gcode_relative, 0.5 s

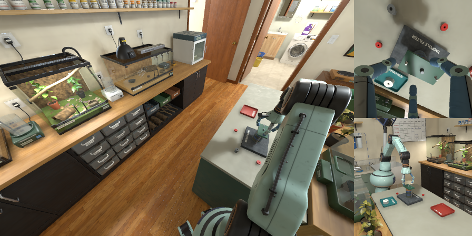R 272 -545 164, 0 2 -100, 54 -84 -2, 81, tips 0 -49 146, 42 24 147, -42 25 146. Base. Camera 47 177 739, 66 -29 -69, -41 -91 0

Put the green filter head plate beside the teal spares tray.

G91 G1 X-0.4 Y-1.1 Z-30.5 A0.0 B0.0 C0.0 S82.0
